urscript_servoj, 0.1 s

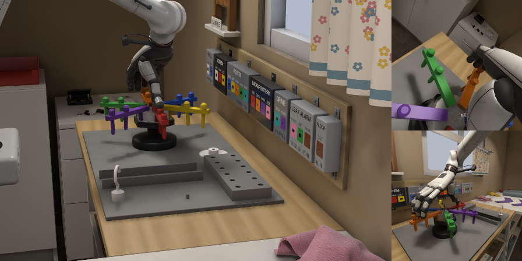R joints 8 19 99 9 91 -147, 550 55 131, 1 -1 -100, -15 99 -1, 136, tips 21 -53 149, 29 184 148, 6 185 148, -18 189 141, -45 180 115. Torso joints 443. Base. Camera 243 -1760 583, 23 93 -28, 97 -24 0
servoj([0.1351, 0.3361, 1.7295, 0.1594, 1.5872, -2.5680])
rq_move(0)
set_thumb([0.021, -0.053, 0.149])
set_index([0.029, 0.184, 0.148])
set_middle([0.006, 0.185, 0.148])
set_ring([-0.018, 0.189, 0.141])
set_little([-0.045, 0.180, 0.115])
set_torso([0.443])
set_base([0.000, 0.000, 0.0000])

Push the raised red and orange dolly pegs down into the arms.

servoj([0.1221, 0.3503, 1.7384, 0.1492, 1.5556, -2.5517])
set_middle([0.006, 0.185, 0.149])
set_ring([-0.018, 0.180, 0.147])
set_base([0.000, 0.000, 0.0001])
